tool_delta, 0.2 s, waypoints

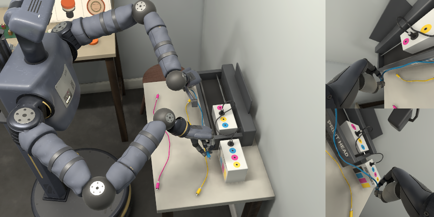R 126 1038 693, 29 88 -37, 91 -14 38, 1, tips 15 35 125, 16 58 127, 7 44 65, -10 42 58, -22 41 52. L 71 1037 1010, -21 89 41, -80 8 -59, 0, tips 15 -37 125, 16 -59 126, 6 -44 65, -11 -43 57, -22 -41 53. Base. Camera 1190, -2 76 65, 100 3 0

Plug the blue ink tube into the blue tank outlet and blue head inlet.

R486548484505545524499t501508497i501491497m500500499r500501499l500500500 L579498430497547488500t501490497i502510497m500500500r500500501l500500500 B500500500
